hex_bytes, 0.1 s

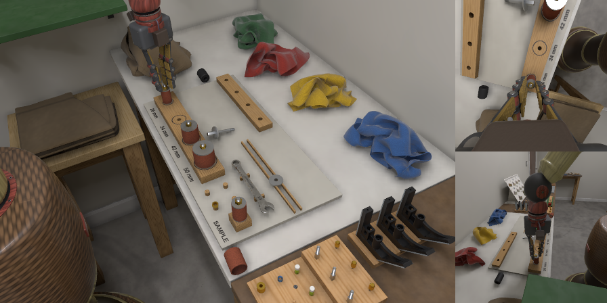R -218 603 914, 1 100 0, -73 1 -68, 20. Base. Camera 705, -5 69 72, 100 7 0

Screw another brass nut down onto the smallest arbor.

8077FD80A7FA7FA55ED98800800800
